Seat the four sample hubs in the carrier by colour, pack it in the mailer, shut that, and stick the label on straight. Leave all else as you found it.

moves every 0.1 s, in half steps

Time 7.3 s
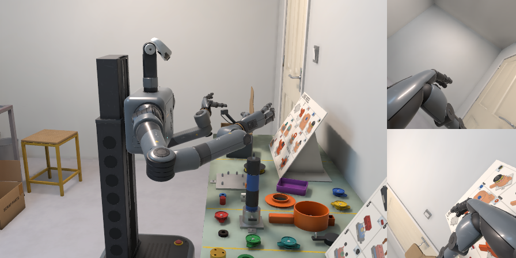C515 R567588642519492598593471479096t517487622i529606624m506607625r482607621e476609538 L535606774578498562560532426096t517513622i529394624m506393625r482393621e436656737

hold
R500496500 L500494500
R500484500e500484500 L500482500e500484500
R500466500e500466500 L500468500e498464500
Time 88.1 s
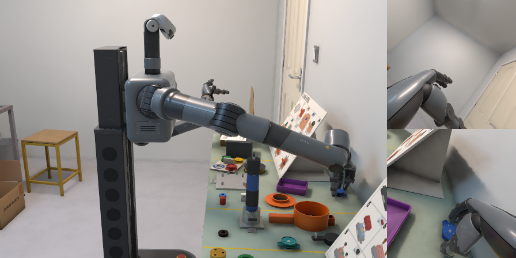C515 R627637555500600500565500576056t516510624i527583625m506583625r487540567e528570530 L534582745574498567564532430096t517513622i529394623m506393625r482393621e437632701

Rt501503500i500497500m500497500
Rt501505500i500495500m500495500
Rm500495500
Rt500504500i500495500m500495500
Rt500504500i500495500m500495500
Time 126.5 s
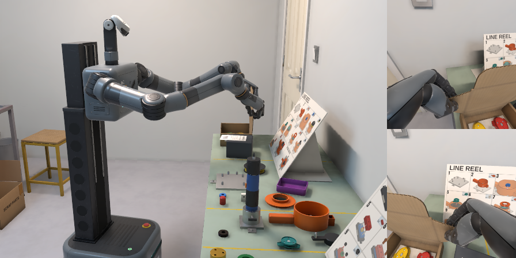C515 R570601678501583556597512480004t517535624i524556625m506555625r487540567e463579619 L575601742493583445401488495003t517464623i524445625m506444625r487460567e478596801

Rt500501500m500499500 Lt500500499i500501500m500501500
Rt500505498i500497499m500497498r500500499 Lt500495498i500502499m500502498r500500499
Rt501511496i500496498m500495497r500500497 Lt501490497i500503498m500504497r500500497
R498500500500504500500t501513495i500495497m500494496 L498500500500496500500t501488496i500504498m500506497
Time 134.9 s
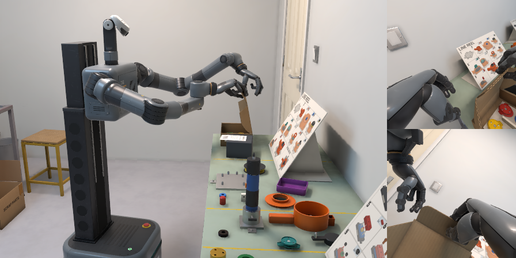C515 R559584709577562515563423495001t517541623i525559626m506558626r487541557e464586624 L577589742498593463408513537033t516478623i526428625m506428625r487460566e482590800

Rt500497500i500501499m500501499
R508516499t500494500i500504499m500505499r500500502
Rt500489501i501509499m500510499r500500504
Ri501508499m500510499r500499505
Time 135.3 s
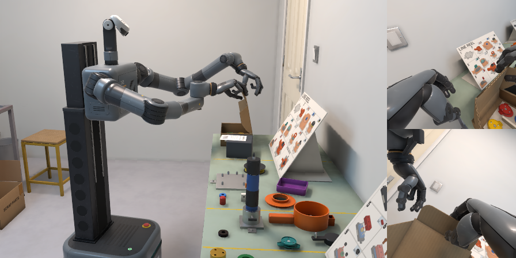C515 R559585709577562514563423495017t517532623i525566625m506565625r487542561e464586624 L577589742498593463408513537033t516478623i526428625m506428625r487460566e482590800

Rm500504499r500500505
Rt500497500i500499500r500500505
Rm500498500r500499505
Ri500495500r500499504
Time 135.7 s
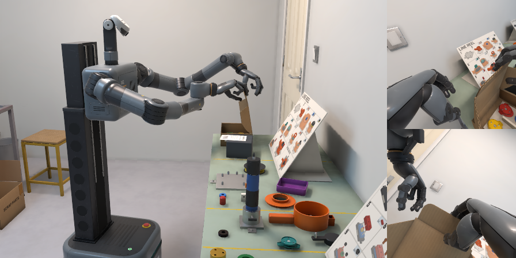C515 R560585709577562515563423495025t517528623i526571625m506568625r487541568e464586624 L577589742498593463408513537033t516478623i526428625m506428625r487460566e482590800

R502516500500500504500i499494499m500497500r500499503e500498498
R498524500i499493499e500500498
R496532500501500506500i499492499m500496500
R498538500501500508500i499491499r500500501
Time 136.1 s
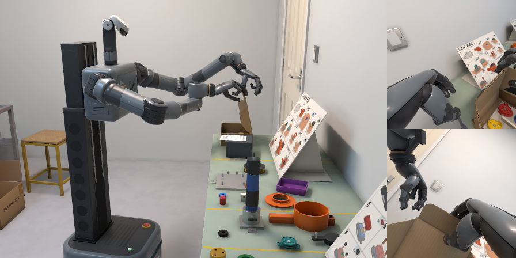C515 R557586709577563514564423494026t517528623i526572625m506570626r487540569e463586624 L576589742498593463408513537033t516478623i526428625m506428625r487460566e482591800

R504544500501500510500i499489499m500494499
R510550499501498512500i499488498m500493498r500499500
R516554498501498514500i499486497m500491497
R518556500502498516500i499485496m500489496
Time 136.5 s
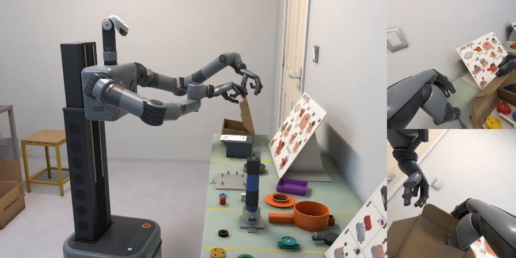C515 R556589709575565514566425494029t517528623i526573626m506573627r487538568e463587624 L576589742498593463408513537033t516478623i526428625m506428625r487460566e482591800

R520558500502498518500i498483496m500487496r500501501
R520548498501498514500i499486496m500488496
R514538497501498512500i499494498r500502498
R510534497t500496500i500501499m500493498r500501498
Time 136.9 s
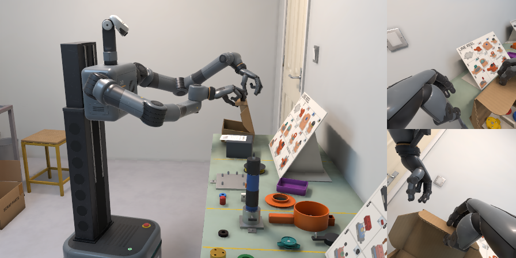C515 R557592709572568515569428494022t517526624i525560623m506568623r487540568e463588624 L576589742498593463408513537033t516478623i526428625m506428625r487460566e482591800

R506518497t500494500i500505500m500496499
R502498498t500494500i501507501m500497500e501486494
R500472498t500497500i501509502m500497500e506474495
R500450498501500508500i501507502m500498501e508470497
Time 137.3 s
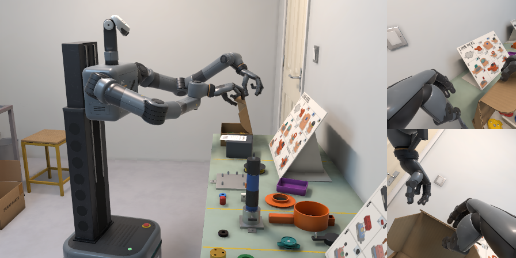C515 R556589709570570515572430494030t517520623i525568624m506566623r487540567e463586623 L577590742498593463408513537033t516478623i526428625m506428625r487460566e482590800

R505432493501500506500t500501500i500505501m500503501e510462497
R512430483501500508500m500505501
R517448456502494516500m500505501
R517470430503486524500
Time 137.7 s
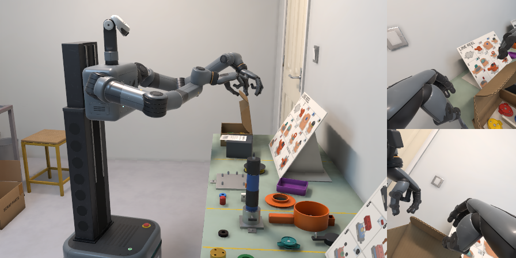C515 R558577703562576518578437496034t517521624i526572625m506571625r487540567e464578620 L577590743498593463408513537033t516478623i526428625m506428625r487460566e482590800

R511484414505484526500
R509490413505484526500e463456438
R513498416505482528500e466452447
R518504422505482528500 Le498496504
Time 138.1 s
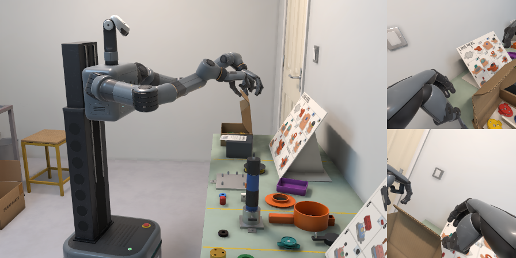C515 R560576685543586527589454505034t517521624i526572625m506572625r487540567e457569608 L577589742498593463408513537033t516478623i526428625m506428625r487460566e482591800

R526516439505484530500
R534526458503484530500
R540540476503484532500
R543546485503484532500
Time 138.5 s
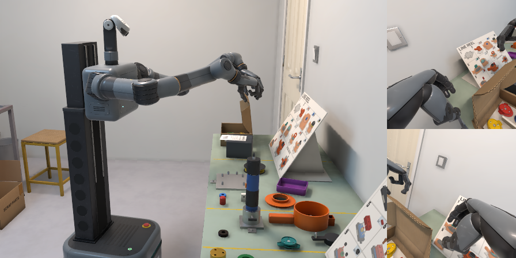C515 R567583677519592534595475515034t517521624i526572625m506572625r487540567e457563608 L577589742498593463408513537033t516478623i526428625m506428625r487460566e482590801

R539546492503486528500
R531538493502488522500
R518522496501492514500
hold
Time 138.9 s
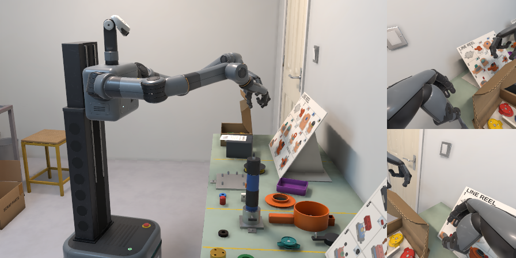C515 R572589676503593537597488523034t517521624i526572625m506572625r487540567e464563618 L577590743498593463408513537033t516478623i526428625m506428625r487460566e482590801

hold
hold
R493516509496494496500t500503500i500498500m500498500 L495514490504508498500t501498500i500502500m500502500
R488532517491486495500t500505499m500497499r500500499 L490530483508518495500t501497500
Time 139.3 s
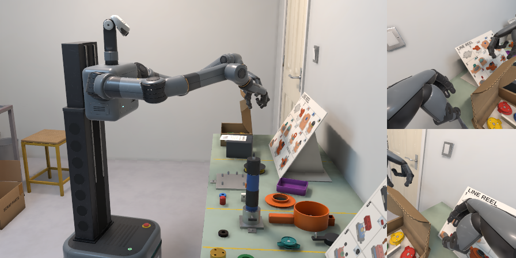C515 R571591677503594535596487526032t517523623i526571625m506571625r487540567e464563618 L576592741498594465410513541031t517477623i526429625m506429624r487460566e482590801

R484540524489480493500t500502500m500498500r500500499 L486538479509522493500t500499500
R483536526489480493500t500501500m500499500 L484536480509520491500t500499500
R479532526493486495500 L480532480507514491500
R478524524497494494500t500499500i500501500m500501500r500500501 L476524480501506494500t500501500i500499500m500499500
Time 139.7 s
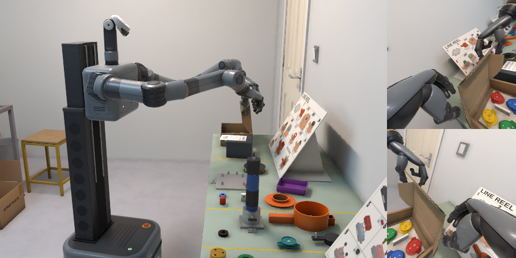C515 R567599683504596529591485538029t517524623i526570625m506570625r487540566e464567618 L573599737499596471417516553029t517476623i526430625m506430624r487460566e480594801

R478516520504506496500t500498500 L474516481496494496500
R478510518508514497500 L474510483492486499500
R476506519510516497500m500501500 L474506483490484499500t500501500m500499500
R476508521510516495500e484510478 L474508485490484497500
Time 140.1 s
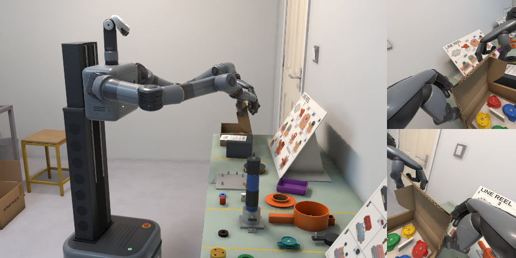C515 R563601687510594533594480528032t516522623i526571625m506571625r487540567e461569613 L567601733504594465412520544032t516478623i526429625m506429625r487460566e475599803

R476512519508514495500 L472512487492486497500t501500500
R474514517507512493500 L473516489493488495500
R471520513505510493500t502500501 L471520493495490492500t502500500
R473520509503506494500 L474520497495492492500
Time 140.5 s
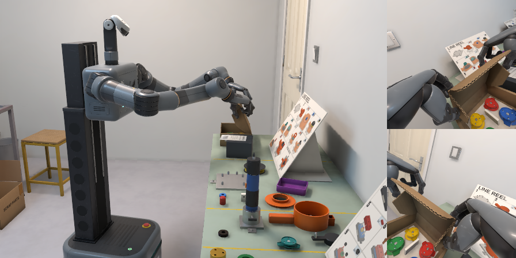C515 R558603689517592536595475520032t515522623i526571625m506571625r487540567e457574609 L562604732511592462410525536032t515478623i526429625m506429625r487460566e469605806

R484514504502502496500 L484514498t503500501
Rt503500500 L494506499
hold
Rt503501500 Lt502499500
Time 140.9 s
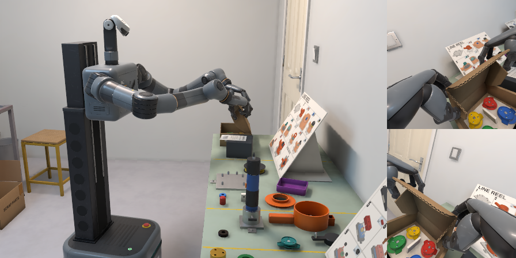C515 R556605690519591537594473519033t517522624i526571625m506571625r487540567e456576608 L560605731513591461410527534033t517478624i526429625m506429625r487460566e466607807

Rt502501500 Lt502499500
hold
hold
R490512503499502494500t501500500m500501500 L492512499500500496500t502500500i500499500
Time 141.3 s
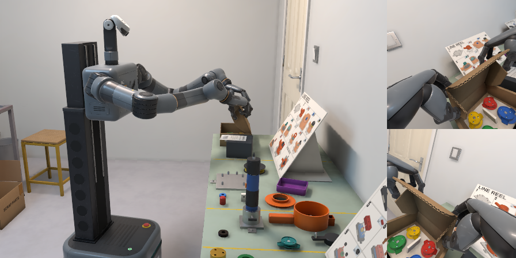C515 R556605690519591536594473519033t517522624i526571625m506571625r487540567e456576608 L560605732513591461410527534032t517478624i526429625m506429625r487460566e466607807

R480522504501502488500t501499500i500502500m500502500 L484524500499498490500t502501500i500498500m500498500
R476530505501502488500 L478532500499498486500
R478532502501500488500 L478530502497500486500m500499500
R480534502499500488500t501499500 L482532502499502488500t501501499
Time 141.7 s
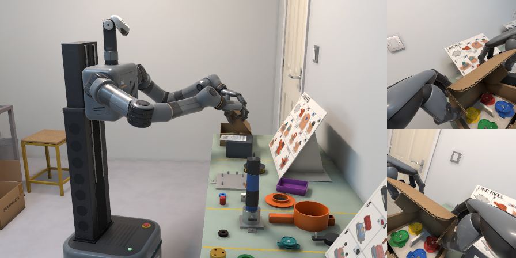C515 R552610690527589536592465518036t517521624i526574625m506573625r487540567e452583606 L557611732520589460412535533036t518479624i526427625m506427625r487460566e458612809

R484530502497498488500 L486530501501502488500
R488528501497498490500i500498500 L488526499501502490500
R490526499499498490500m500499500 L490524499499502492500t500499500i500501500
R492514485t501501499e485506488 L494516501499500494500t500497500m500502500
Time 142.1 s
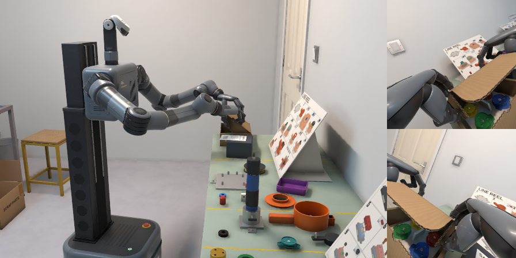C515 R550616690534587535588457520039t517519624i526575625m506574625r487540567e448591605 L554617732527587459416542535038t517481623i526426625m506427625r487460566e452615809

R495496470i500497499e486482477 Lt500493499i500503499m500503499r500500498
R499466468e491466477 Lr500500497
R499438476t500501500
R498418484i500500501 Li500503500r500500497
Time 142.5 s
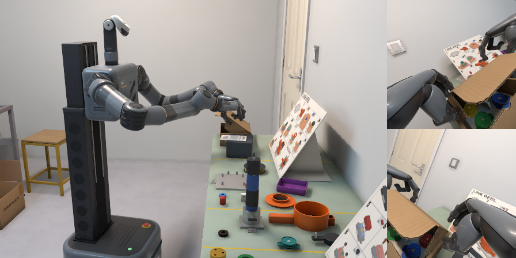C515 R549609685534587535588457520035t518521623i526572624m506573625r487540567e446585600 L554617732528587460417543535034t516478623i526427624m506428624r487460564e451616809

R497416490498500500500t499496501i500505501m500504500 Lt501496500
R489436513491500507500t499490501i501510501m500510500 Lr500499498
R482460540483502512500t500489500i501512500m500512500 Lt501496500m500503500r500499498
R477488567476502517500t500492500m500508500 Li500503500r500499498
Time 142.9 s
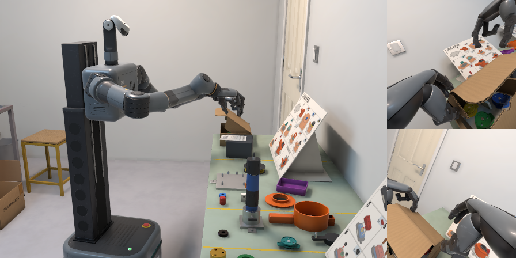C515 R546595689529592528591464522055t517511624i527583625m506583625r487540567e449574601 L554617732528587460417543535032t516477623i526427624m506428624r487459561e451616809

R472508581472502519500e560460558 Lt501498500
R471516588470504521500e564460572 Lt501500500i500502500m500502500
R471518586470504521500e563464582 Li500501500r500500501
R474514575474502517500e552472577 Lt501501500m500501500r500501502
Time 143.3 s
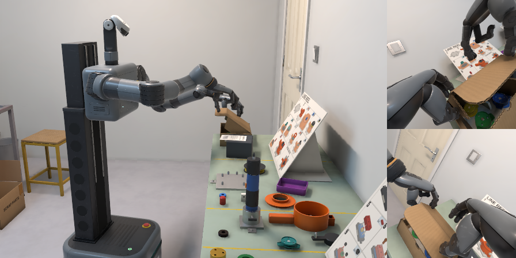C515 R539599706515599506595484526060t517509624i527585625m506585625r487540567e462566615 L554617732528587460417543534033t516477623i526428625m506428625r487459560e451616809

R478512559479502512500e537478562 Lr500501503
R487506532489502507500
Lr500500502
R500500500 Lt501501501r500500502
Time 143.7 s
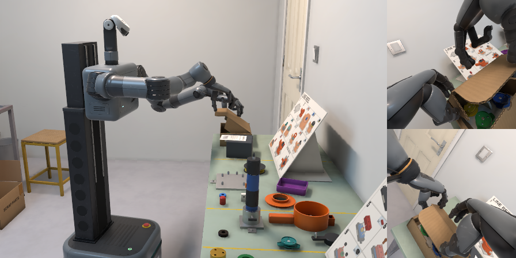C515 R537600712511599499596490526060t517509624i527585625m506585625r487540567e467563624 L554617732528587460416543534034t516478623i526428625m506428625r487459563e451616809

hold
R502500500500500502500 Lt501501500
R506504495501498510500 Lr500500501
R509506493502498518500
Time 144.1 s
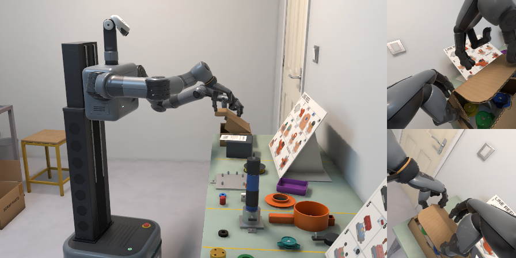C515 R538601711506600499596495527060t517509624i527585625m506585625r487540567e467563624 L554617732528587460416543534035t515479623i526428625m506429625r487460565e451616809

R513510493502500520500
R516514496502500516500
R510516499500500498500
R502514500498500478500
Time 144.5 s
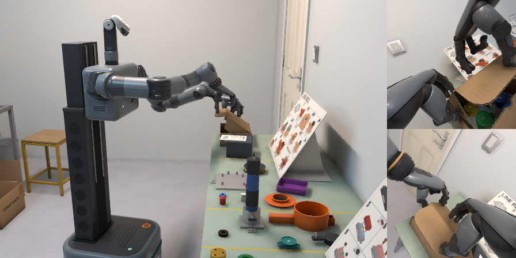C515 R540604711501600500596499527060t517508624i527585625m506585625r487540567e468563626 L554617732528587460416543534035t516480623i526428625m506429625r487460565e451616809

R496514498497500468500 L500500498
R494516499499500468500 L500498500
R496516498499500470500 L501494514
R498514500497500476500e493512487 L503484528t501499500i500499500m500498500
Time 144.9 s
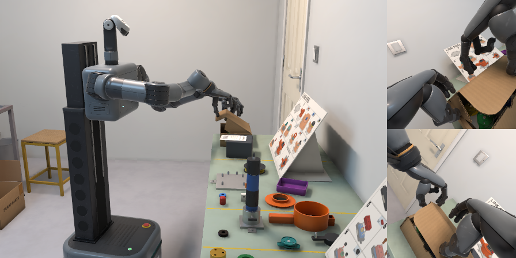C515 R540606711523597498594478527061t517508624i527585625m506585625r487540567e466567622 L554616734528587460416543534034t516480623i526428625m506429625r487460565e451616810

R498510500499500486500 L501462530r500500502e502476522
R500504500 L498438522e512466521
L500420516r500500501
L499420510
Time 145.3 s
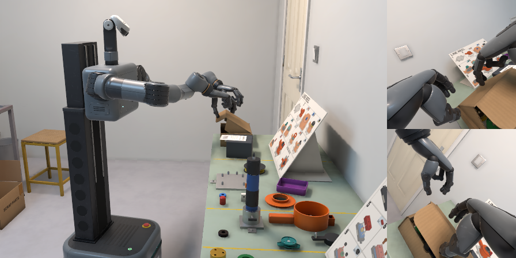C515 R540607711527596497593475527061t517508624i527585625m506585625r487540567e466567621 L554603739528587460416543534036t516479623i526427625m506427625r487460567e453610814

Rt500502500 L510440497506510499500
Rt500502499 L522468482512520497500
L531494471513528495500
L534512462515532494500
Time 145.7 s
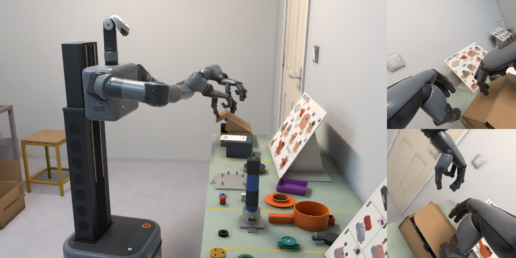C515 R540607711527596497593475527060t517508623i527585625m506585625r487540567e466567621 L559597735524590463424541550036t516479623i526427625m506427625r487460567e461602814

L536518458515532494500
L538520458515532494500
L538522458515534494500
Rt500502501 L536522458515534494500
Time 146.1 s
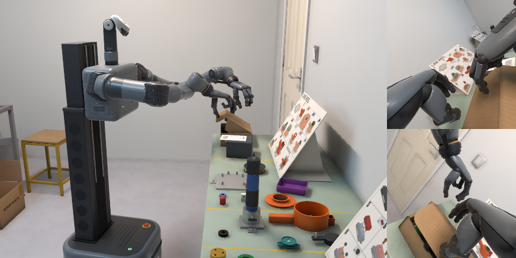C515 R540607711527596497593475527060t517508623i527585625m506585625r487540567e466567621 L566602726519593469441536572036t516479623i526427625m506427625r487460567e473597807

L536520458515532492500
L536520458517532492500
L536520458517532494500
L538522458515532494500
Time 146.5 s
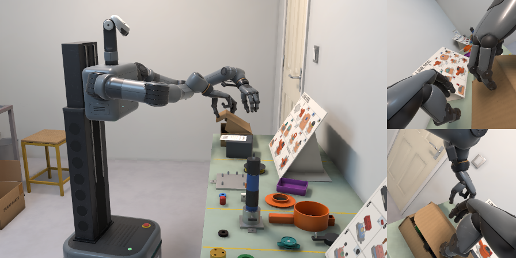C515 R540607711527596497593475527060t517509624i527585625m506585625r487540567e466567621 L574606717516596476462529588036t516479623i526427625m506427625r487460567e484593795

Rt501502500 L538522458515534492500
L536522458515534492500
L532524460515532494500
L529532467515528494500
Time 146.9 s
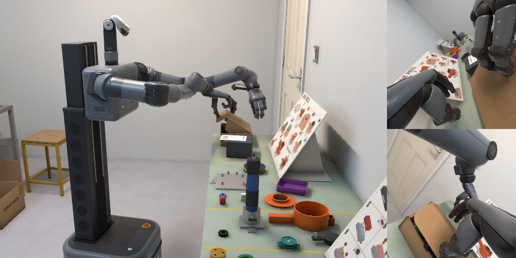C515 R540607711527596497593475527060t517509624i527585625m506585625r487540567e466567621 L581612708515597483486519597036t516479623i526427625m506427625r487460567e493587779

L518548478510516495500
L507564491
L502572500
L498568500
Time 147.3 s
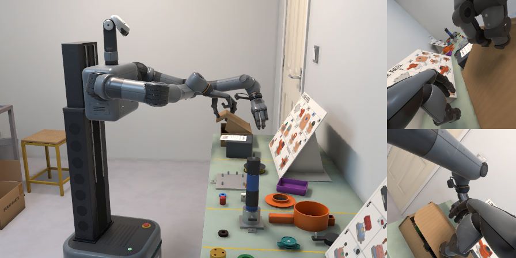C515 R540607711527596497593475527059t517509624i527585625m506585625r487540567e466567621 L582625706516598485491517598036t516479623i526427625m506427625r487460567e495588772

Rt500501500 L486546501
L472526503500500500500
L468510503
R500502500500500498500 L470506503
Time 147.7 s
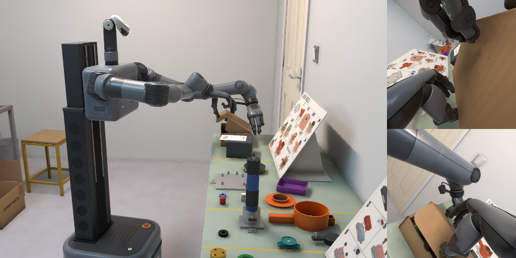C515 R540607711527596497593475527060t517509624i527585625m506585625r487540567e466567621 L577630707517597485491517598036t516479623i526427625m506427625r487460567e491594776

R500502500 L480504500
Rt500501500
Lt503500501
Rt500502500
R502502500 Lt504500501
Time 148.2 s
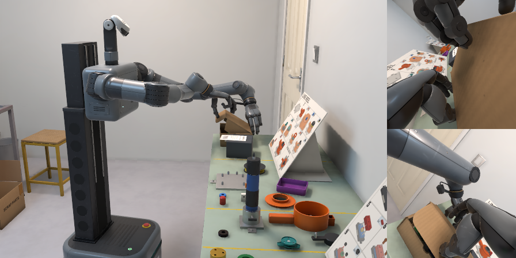C515 R540607711527596497593474527061t517507624i527585625m506585625r487540567e466568621 L576631707516597485491517598036t515480624i526427625m506427625r487460567e490595779

R506508499499500494500t500503500 L498502498
R512518499499500490500
R516522498501500492500t500504500 Lt504499500
R520520498
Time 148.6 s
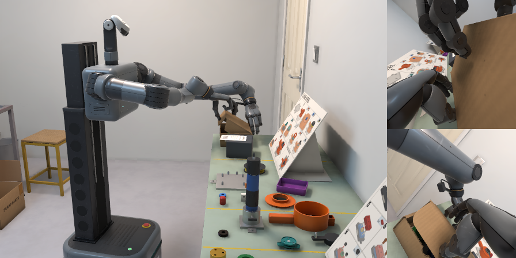C515 R542610711532595497592470527062t517507623i527585625m506585625r487540567e466570622 L576631707516598485491517598036t515480624i526427625m506427625r487460567e490595779

R524520497500498504500t500505500 Lt505499500
R526518497501498512500
R526514497502500516500
R522512498502500518500t500505501
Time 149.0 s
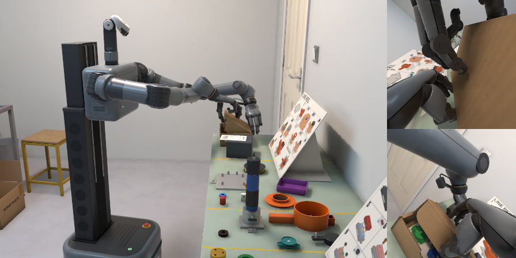C515 R546613710522597498594479527061t517507623i527585625m506585625r487540567e467570624 L576630707516598485491517598036t516479624i526427625m506427625r487460567e490595779

R514508499501500512500t500506501
hold
Rt500507500
hold
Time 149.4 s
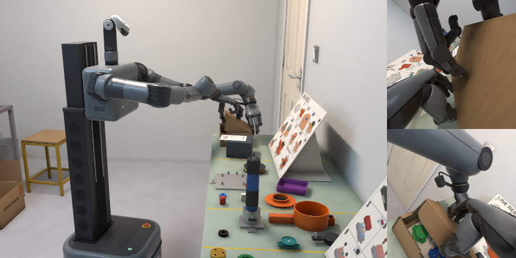C515 R547614710518598498595483527061t517508624i527585625m506585625r487540567e468569626 L576630707516598485491517598036t516480624i526427625m506427625r487460567e490595779

Lt505499499
R502506498500498500500t500506500
R500510496500496500500
R497510494500496500500 L498502498
